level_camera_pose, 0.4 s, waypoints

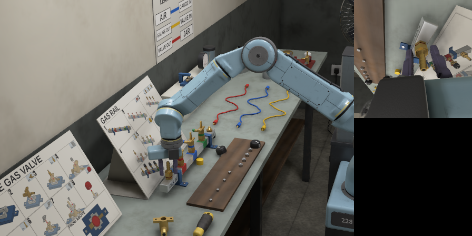R -53 851 1566, 1 100 0, -99 1 -14, 33. Base. Camera 925, -2 39 92, 100 5 0
R487713641501600500401501486033 B500500500

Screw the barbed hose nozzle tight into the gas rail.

R485713643500600501435501424033
